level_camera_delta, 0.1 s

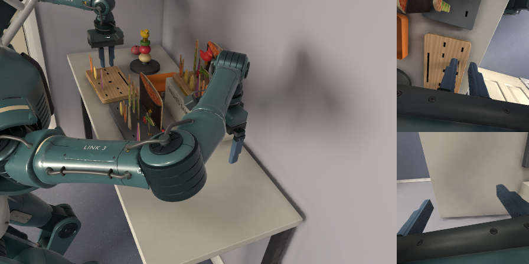R 102 544 655, 0 100 0, -56 0 83, 110. L -266 610 1134, -1 100 0, -87 -1 -49, 20. Base. Camera 783, 6 62 78, 100 -10 0

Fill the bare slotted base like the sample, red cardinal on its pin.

R500500500 L528497456500501500500 B500500500
